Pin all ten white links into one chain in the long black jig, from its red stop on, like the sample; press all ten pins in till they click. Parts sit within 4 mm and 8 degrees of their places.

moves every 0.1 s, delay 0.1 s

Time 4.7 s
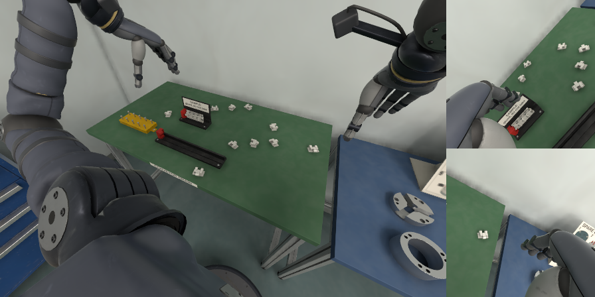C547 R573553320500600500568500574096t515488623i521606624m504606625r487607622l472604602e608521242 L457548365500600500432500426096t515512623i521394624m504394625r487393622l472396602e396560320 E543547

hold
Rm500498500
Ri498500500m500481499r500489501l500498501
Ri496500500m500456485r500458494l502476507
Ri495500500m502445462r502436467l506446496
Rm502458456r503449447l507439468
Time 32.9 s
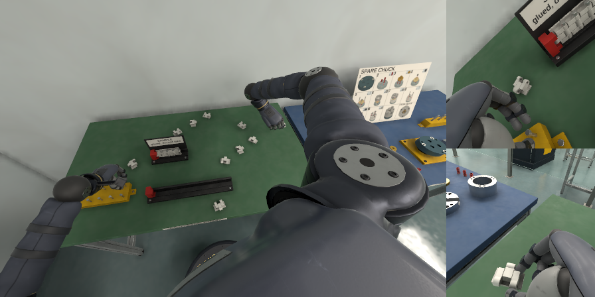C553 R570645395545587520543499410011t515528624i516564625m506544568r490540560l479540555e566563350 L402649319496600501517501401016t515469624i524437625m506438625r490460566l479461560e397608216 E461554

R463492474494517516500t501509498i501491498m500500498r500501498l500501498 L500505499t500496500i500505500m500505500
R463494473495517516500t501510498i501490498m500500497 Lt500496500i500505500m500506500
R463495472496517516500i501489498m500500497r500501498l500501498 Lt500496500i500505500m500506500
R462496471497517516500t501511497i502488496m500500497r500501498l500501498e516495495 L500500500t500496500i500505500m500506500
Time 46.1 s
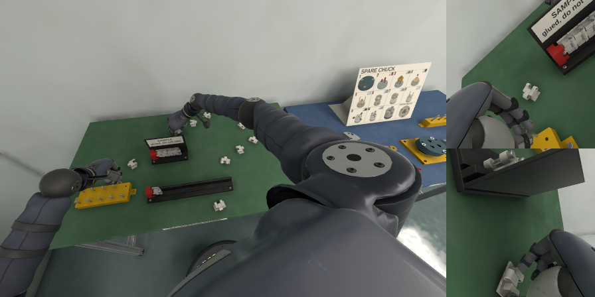C553 R442656397467586538424500434016t515524624i515566625m507543570r490540562l479539556e526583346 L402640319496600501517501401000t515462624i524446625m506448626r490459560l478460555e395605217 E461554

R501485500m500500497r500501497l500500498
hold
Rm500500497r500501498l500501498
hold
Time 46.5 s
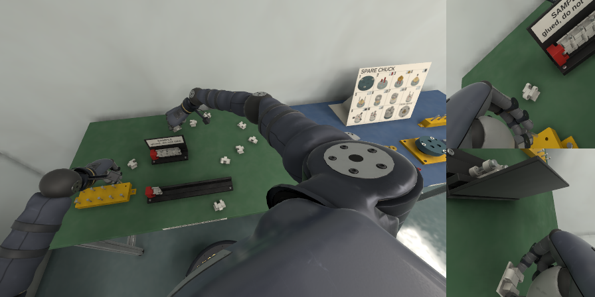C553 R442650397467586538424500434016t515524624i515566625m507543567r490541558l479539553e529580348 L402639319496600501517502401000t515462624i524446625m506448626r490459560l478460555e395605217 E461554

hold
Rm500501498r499501499l500501499
R500493500
R500483500500501500500
R504472496500504500500m500501499r500501499l500501499e523480510
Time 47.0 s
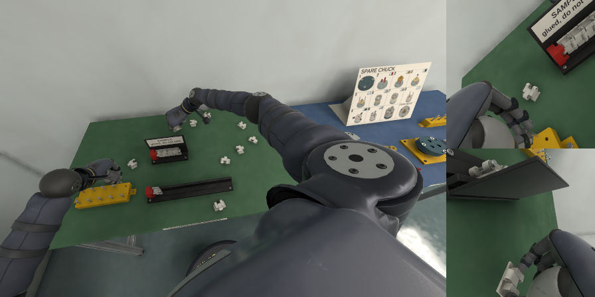C553 R442649396467586538425500434016t515524624i515566625m507544563r490542557l478541552e530580348 L402640319496600501517501401000t515462624i524446625m506448626r490459560l478460555e395605217 E461554

R512465488499508500500e539471513
R522468481498513499500
R529480474497517498500
R529491471495519498500
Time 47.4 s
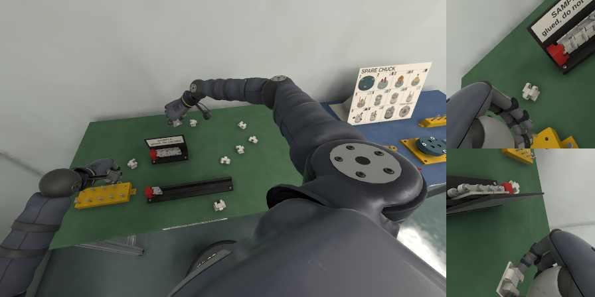C553 R447636392473587541417501444017t515524624i515566625m507545562r490543556l478542551e544568352 L402639319496600501517501401000t515462624i524446625m506448626r490459560l478460555e395605217 E461554

R524496474493520498500e522465502
R519498480491521497500
R516498483490522497500e512485499
R517499484488524497500e516502497
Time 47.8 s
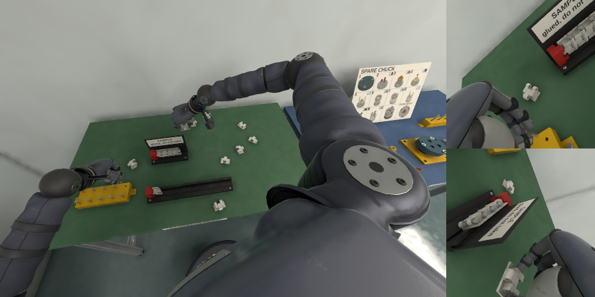C553 R458634382488591539405500470017t515524624i515566625m507545562r490543556l478542551e555555353 L402640319496600501517502401000t515462624i524446625m506448626r490459560l478460555e395605217 E461554

R518500485488527498500e518507496
R518501486490528500500e516506496
R517503485492529501500
R516504485494530501500
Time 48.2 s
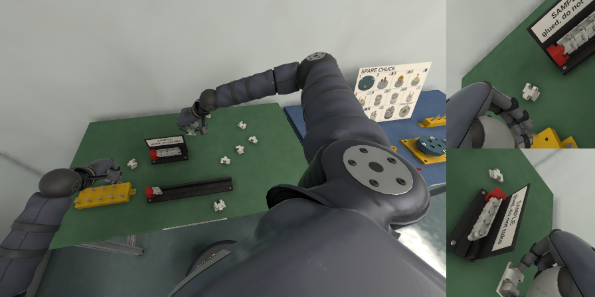C553 R466634375502597526400500507017t515524624i515566625m507545562r490543556l478542551e562556352 L402639319496600501517501401000t515462624i524446625m506448626r490459560l478460555e395605217 E461554

R515506485498530499500
R514507486502529498500
R513509487505529496500
R511510487507529494500e477515503
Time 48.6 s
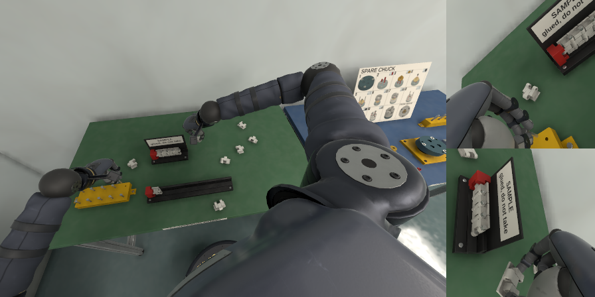C553 R474637368512597519413501549017t515524624i515566625m507545562r490543556l478542551e565561350 L402639319496600501517501401000t515462624i524446625m506448626r490459560l478460555e395605217 E461554

R510511487508528492500e468515504
R509512488508527490500e462514504
R509514489507528489500
R509516490505528490500e459517499
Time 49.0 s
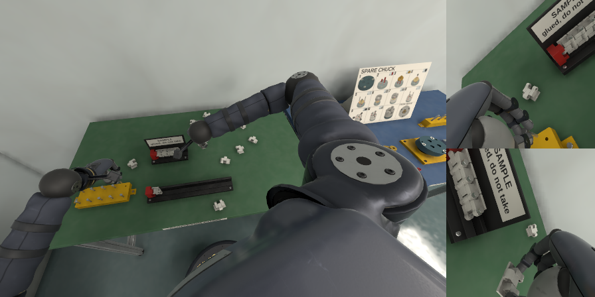C553 R479641363530593521440502580017t515524624i515566625m507545562r490543556l478542551e554568352 L402639319496600501517501401000t515462624i524446625m506448626r490459560l478460555e395605217 E461554

R510520491503527491500e464515497
R509523493501524493500
R506524494500518496500
R503522497500509499500
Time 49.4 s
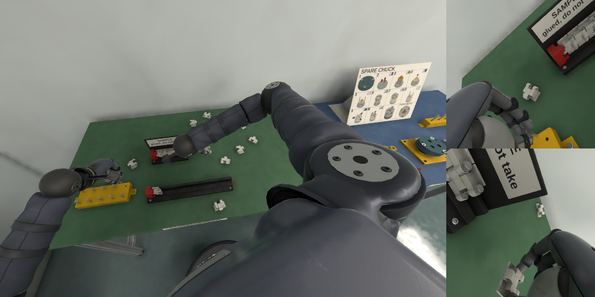C553 R484649359547588510476502597017t515524624i515566625m507545562r490543556l478542551e540575351 L402639319496600501517502401000t515462624i524446625m506448626r490459560l478460555e395605217 E461554

R501516499500503500500
R500511500
R499506500
R500504500
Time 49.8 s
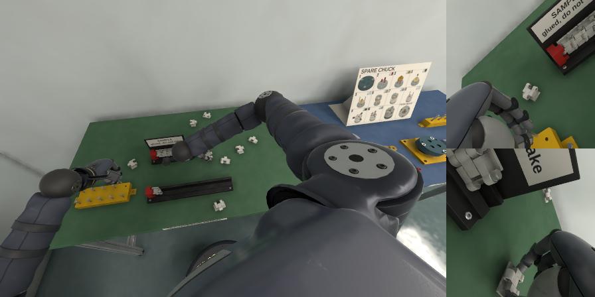C553 R485656358549587506484502599017t515524624i515566625m507545562r490543556l478542551e537580349 L402640319496600501517502401000t515462624i524446625m506448626r490459560l478460555e395605217 E461554

hold
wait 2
Rt500505499i501495499
R500499500t501500500i500499500
Rt500498500i500502500
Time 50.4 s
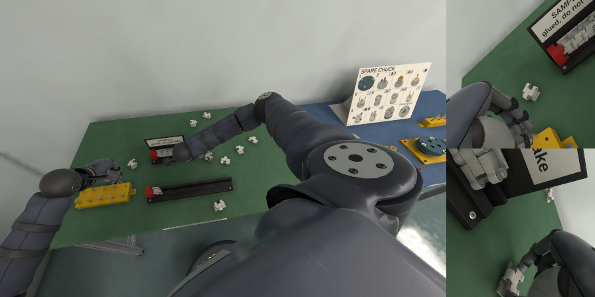C553 R485657358549587506484502599017t515524624i515566625m507545562r490543556l478542551e537581348 L402640319496600501517502401000t515462624i524446625m506448626r490459560l478460555e395605217 E461554

R499498500t500497500i500503500
R498495500t500496500i500504500
R496490499t500493500i500508500m500499503r500499502l500499501
R496484500497500498500t500496500i500507500m500499506r500497503l501497503
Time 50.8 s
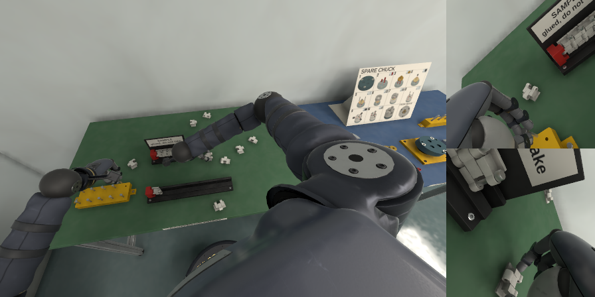C553 R484656358549587506484502599022t515521624i515570625m507545562r490543556l478542551e537580349 L402640319496600501517502401000t515462624i524446625m506448626r490459560l478460555e395605217 E461554

R498480501493499496500i500505500r500498506l501498505
R499481503486497492500m500500506r500499504e498483506
R499485505480495489500i500501500m500500506r500500503l500500502
R499489507475494490500r500500502l500501503
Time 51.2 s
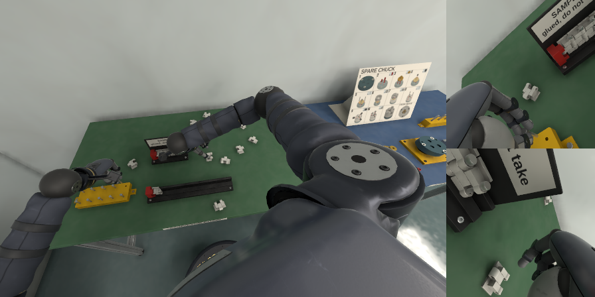C553 R484649358554584497483514597029t515517624i515576625m507544569r490540561l479539555e536576350 L402639319496600501517502401000t515462624i524446625m506448626r490459560l478460555e395605217 E461554

R499492506473493492500m499499503r500500502
R500493506473492495500r500500502
R500495506473491498500r500500502l500500501
R501497506473490501500r500500502
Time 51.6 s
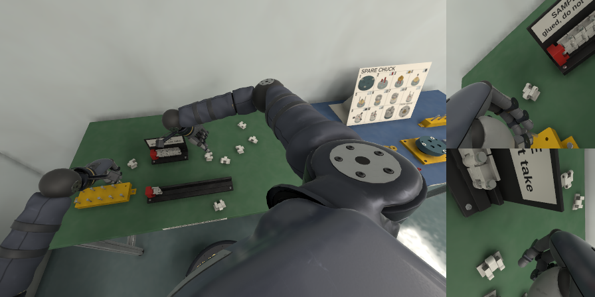C553 R484644360566571474477552582029t515517624i515577625m506543574r490540563l478540558e535572351 L402639319496600501517502401000t515462624i524446625m506448626r490459560l478460555e395605217 E461554

R501498505473489504500r500500502l500499501
R502499505474489507500
R501499505475490510500
R502500505477490513500l501500501
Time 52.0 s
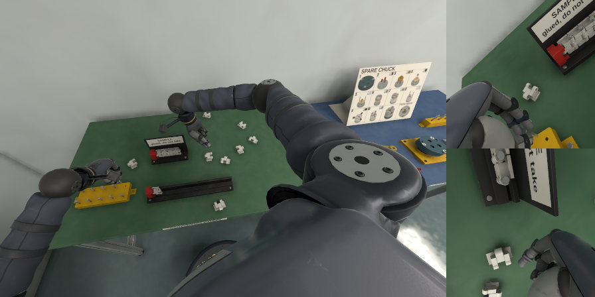C553 R484643362568560458463578551028t515517624i515577625m506543574r490540566l478539559e535573351 L402639319496600501517502401000t515462624i524446625m506448626r490459560l478460555e395605217 E461554

R502500505479490516500
R502500505480490519500
R502501504482490521500e509506499
R503501504485491523500
